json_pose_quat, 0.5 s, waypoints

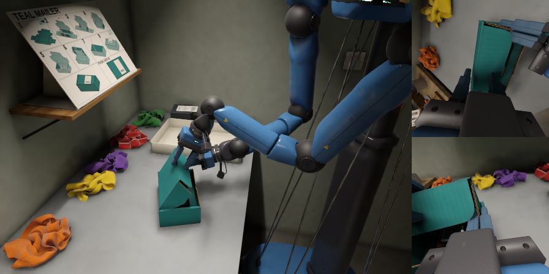R 517 -202 929, 94 -22 -27, -24 -97 -4, 6. L 539 -111 995, 47 -8 -88, -87 15 -47, 39. Base. Camera 703 695 1548, -26 -83 -48, -96 29 1
{"right": {"position": [0.517, -0.202, 0.929], "rotation": [0.057, 0.791, -0.106, 0.600], "gripper": 0.006}, "left": {"position": [0.539, -0.111, 0.995], "rotation": [0.157, -0.625, 0.742, -0.186], "gripper": 0.039}, "base": [0.000, 0.000, 0.000]}

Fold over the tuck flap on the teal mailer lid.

{"right": {"position": [0.518, -0.202, 0.930], "rotation": [0.057, 0.791, -0.107, 0.600], "gripper": 0.004}, "left": {"position": [0.539, -0.111, 0.989], "rotation": [0.157, -0.625, 0.742, -0.185], "gripper": 0.040}}
